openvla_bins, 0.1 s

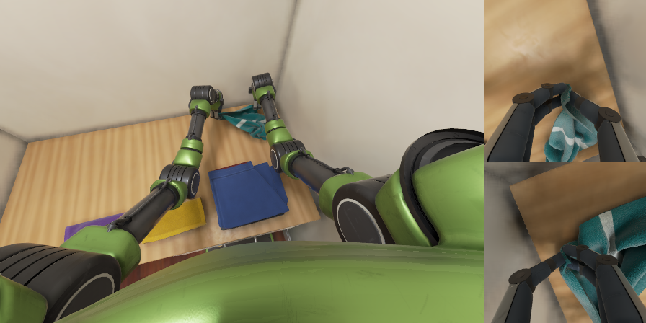R 76 -305 964, 0 37 93, 6 93 -37, 0, tips 0 -7 142, 12 5 144, -12 8 144. L -121 -241 910, 3 34 94, 32 -89 32, 0, tips 0 7 143, 12 -7 145, -12 -8 145. Base. Head -12 64. Camera 1607, 0 -44 -90

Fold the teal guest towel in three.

128 125 122 128 128 128 0 128 128 128 128 128 128 128 128 128 128 125 122 128 128 128 0 128 128 128 128 128 128 128 128 128 128 128 128 128 128
